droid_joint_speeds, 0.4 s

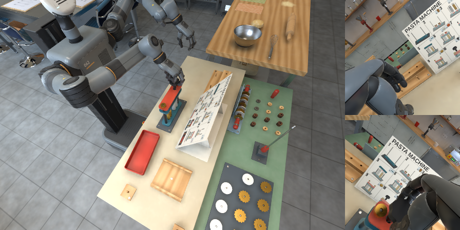R joints 104 40 -83 111 69 -82 97, 544 83 258, 0 0 -100, 100 -2 0, 48, tips 17 14 124, 26 78 125, 6 79 125, -14 43 56. L joints 81 117 -72 135 87 -57 43, 503 342 284, 0 1 -100, -100 1 0, 36, tips 17 -21 123, 26 -73 124, 6 -73 124, -13 -40 66. Torso joints 609. Base. Camera 813 -449 857, -26 47 -85, 91 42 -5

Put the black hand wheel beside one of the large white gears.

[0.00, -0.01, -0.01, -0.01, 0.00, -0.02, 0.02, 0.66, 0.000, 0.000, 0.000, 0.000, 0.000, 0.000, 0.000, 0.000, 0.000, 0.000, 0.000, 0.000, 0.00, 0.00, 0.00, 0.00, 0.00, 0.00, 0.00, 0.63, 0.000, 0.000, 0.000, 0.000, 0.000, 0.000, 0.000, 0.000, 0.000, 0.000, 0.000, 0.000, 0.000, 0.000, 0.000, 0.000]
